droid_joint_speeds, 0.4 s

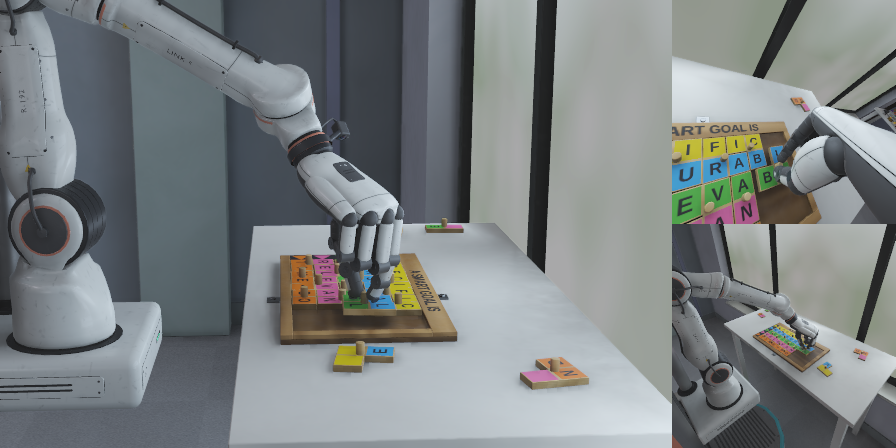R joints 7 -13 133 -49 40 53, 506 -115 55, 0 0 -100, 73 -68 0, 0, tips 19 53 176, 23 81 178, 9 64 92, -14 60 81, -31 58 74. Torso joints 304. Base. Camera 384 -1474 448, 6 97 -22, 100 -6 0

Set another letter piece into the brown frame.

[0.03, -0.01, 0.02, 0.08, -0.09, -0.08, 1.00, 0.000, 0.000, 0.000, 0.000, 0.000, 0.000, 0.000, 0.000, 0.000, 0.000, 0.000, 0.000, 0.000, 0.000, 0.000, 0.000, 0.000, 0.000, 0.000]
